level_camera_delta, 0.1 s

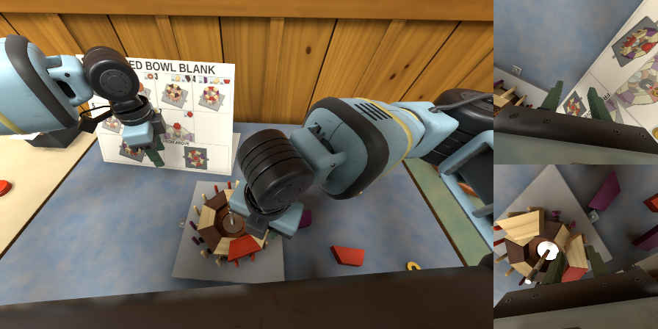R 31 375 120, 0 100 0, 90 0 -44, 43. L -232 355 304, -1 100 0, -26 0 97, 47. Base. Head -4 53. Camera 457, 0 80 61, 100 0 0

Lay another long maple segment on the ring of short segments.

R501480500 B500500500 E501499
